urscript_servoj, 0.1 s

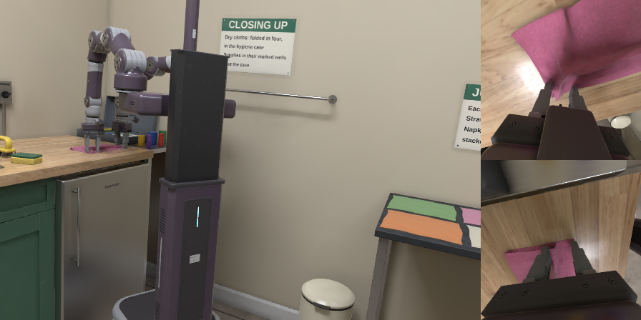R joints -27 77 9 55 0 39 -91, 517 45 927, 0 0 -100, -88 -47 0, 40. L joints 5 54 25 93 1 8 -10, 420 221 928, -1 0 -100, -8 -100 0, 36. Torso joints 905. Base. Camera -1436 775 1270, 78 -60 -18, -60 -80 9
servoj([-0.4732, 1.3392, 0.1618, 0.9662, 0.0021, 0.6739, -1.5843]) # right
rq_move(145) # right
servoj([0.0877, 0.9437, 0.4421, 1.6253, 0.0144, 0.1368, -0.1798]) # left
rq_move(156) # left
set_torso([0.905])
set_base([0.000, 0.000, 0.0000])

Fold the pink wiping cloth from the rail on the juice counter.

servoj([-0.4737, 1.3321, 0.1627, 0.9714, 0.0021, 0.6756, -1.5839]) # right
servoj([0.0874, 0.9382, 0.4413, 1.6286, 0.0140, 0.1396, -0.1801]) # left
set_base([0.000, 0.000, 0.0003])
